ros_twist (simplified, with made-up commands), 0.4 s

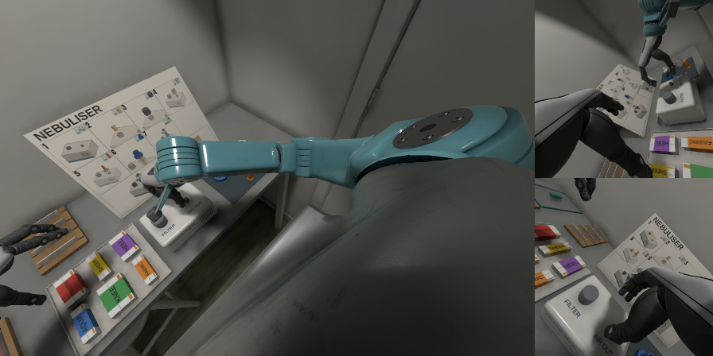R 459 -73 142, 2 1 -100, 97 22 2, 56, tips 15 12 124, 24 83 125, 6 82 125. L 457 161 197, 22 -26 -94, -61 71 -34, 96, tips 15 12 123, 21 -106 124, 4 -106 125. Base. Camera 102 -53 596, 39 -42 -82, -73 -68 0

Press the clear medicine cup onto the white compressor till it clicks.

right_twist: {linear: {x: 0.008, y: -0.223, z: -0.033}, angular: {x: -0.01, y: 0.01, z: 0.00}}
right_gripper: {position: 0.055}
right_thumb: {thumb_x: 0.000, thumb_y: 0.000, thumb_z: 0.000}
right_index: {index_x: 0.000, index_y: 0.000, index_z: 0.000}
right_middle: {middle_x: 0.000, middle_y: 0.000, middle_z: 0.000}
left_twist: {linear: {x: 0.000, y: 0.000, z: 0.000}, angular: {x: 0.00, y: 0.00, z: 0.00}}
left_gripper: {position: 0.096}
left_thumb: {thumb_x: 0.000, thumb_y: 0.000, thumb_z: 0.000}
left_index: {index_x: 0.000, index_y: 0.000, index_z: 0.000}
left_middle: {middle_x: 0.000, middle_y: 0.000, middle_z: 0.000}
cmd_vel: {linear: {x: 0.000, y: 0.000}, angular: {z: 0.000}}
